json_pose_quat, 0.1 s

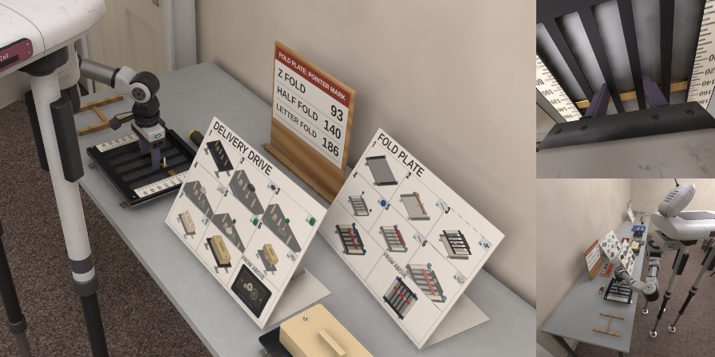R 534 3 819, 1 0 -100, 38 92 0, 56. Base. Camera -598 -1050 1909, 69 41 -60, 53 -84 3
{"arm": {"position": [0.534, 0.003, 0.819], "rotation": [0.003, 0.195, 0.981, 0.001], "gripper": 0.056}, "base": [0.000, 0.000, 0.000]}

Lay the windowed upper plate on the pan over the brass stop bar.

{"arm": {"position": [0.533, 0.003, 0.819], "gripper": 0.071}}
